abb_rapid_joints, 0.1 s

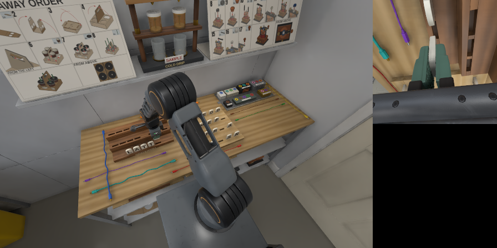R joints -15 43 103 0 35 -76, 506 118 109, 0 0 -100, 100 1 0, 7. Torso joints 543. Base. Camera 10 138 804, 57 -24 -79, -38 -92 0
MoveAbsJ [-14.7,42.7,102.5,0.3,34.5,-76.4], vmax, fine, tool0;
g_MoveTo 7.3;
Set_torso [543.2];
Set_base [0.0,0.0,0.0];

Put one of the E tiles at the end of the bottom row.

MoveAbsJ [-14.5,45.3,101.9,0.3,32.5,-76.6], vmax, fine, tool0;
g_MoveTo 0.3;
